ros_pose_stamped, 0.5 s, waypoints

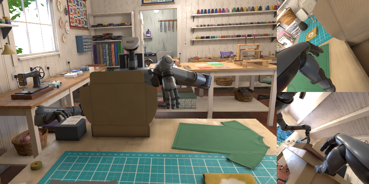R 304 -438 4, 48 79 -37, 19 32 93, 45, tips 17 16 124, 26 77 124, 6 78 124, -15 78 121. L 544 127 141, 0 0 -100, -100 0 0, 96, tips 17 13 122, 29 -106 123, 6 -107 125, -18 -107 121. Base. Camera 1577 -136 470, -96 11 -24, 12 99 -4
right_pose: {position: {x: 0.3037, y: -0.4383, z: 0.0039}, orientation: {x: 0.219, y: 0.798, z: 0.540, w: 0.153}}
right_gripper: {position: 0.0448}
right_thumb: {thumb_x: 0.0168, thumb_y: 0.0162, thumb_z: 0.1237}
right_index: {index_x: 0.0263, index_y: 0.0774, index_z: 0.1244}
right_middle: {middle_x: 0.0056, middle_y: 0.0776, middle_z: 0.1244}
right_ring: {ring_x: -0.0153, ring_y: 0.0776, ring_z: 0.1212}
left_pose: {position: {x: 0.5441, y: 0.1275, z: 0.1408}, orientation: {x: 0.707, y: -0.707, z: 0.000, w: 0.000}}
left_gripper: {position: 0.0960}
left_thumb: {thumb_x: 0.0169, thumb_y: 0.0127, thumb_z: 0.1220}
left_index: {index_x: 0.0291, index_y: -0.1060, index_z: 0.1235}
left_middle: {middle_x: 0.0056, middle_y: -0.1069, middle_z: 0.1246}
left_ring: {ring_x: -0.0180, ring_y: -0.1070, ring_z: 0.1210}
base: {forward: 0.0000, left: 0.0000, turn_left: 0.000}

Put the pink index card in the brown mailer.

right_pose: {position: {x: 0.3082, y: -0.4315, z: 0.0022}, orientation: {x: 0.215, y: 0.780, z: 0.566, w: 0.161}}
right_gripper: {position: 0.0452}
right_thumb: {thumb_x: 0.0173, thumb_y: 0.0156, thumb_z: 0.1235}
right_index: {index_x: 0.0261, index_y: 0.0776, index_z: 0.1244}
right_middle: {middle_x: 0.0056, middle_y: 0.0772, middle_z: 0.1245}
right_ring: {ring_x: -0.0158, ring_y: 0.0774, ring_z: 0.1212}
left_pose: {position: {x: 0.5440, y: 0.1276, z: 0.1409}, orientation: {x: 0.707, y: -0.707, z: 0.000, w: 0.000}}
